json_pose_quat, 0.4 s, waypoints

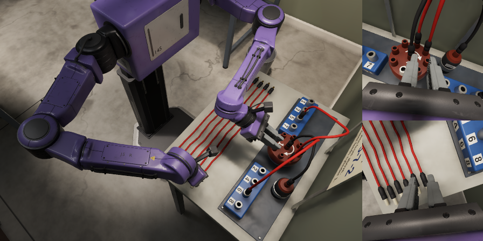R 490 -249 98, 6 37 -93, 99 -15 0, 21. L 619 -21 147, 83 25 -51, 28 -96 -1, 21. Base. Camera 645 -455 867, -37 34 -86, 73 69 -4
{"right": {"position": [0.490, -0.249, 0.098], "rotation": [0.126, -0.744, -0.639, -0.146], "gripper": 0.021}, "left": {"position": [0.619, -0.021, 0.147], "rotation": [0.074, -0.860, -0.121, -0.491], "gripper": 0.021}, "base": [0.000, 0.000, 0.000]}

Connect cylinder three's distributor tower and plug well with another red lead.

{"right": {"position": [0.491, -0.245, 0.088], "rotation": [0.052, -0.739, -0.669, -0.057]}, "left": {"position": [0.555, 0.060, 0.149], "rotation": [-0.036, -0.951, 0.134, -0.277]}}
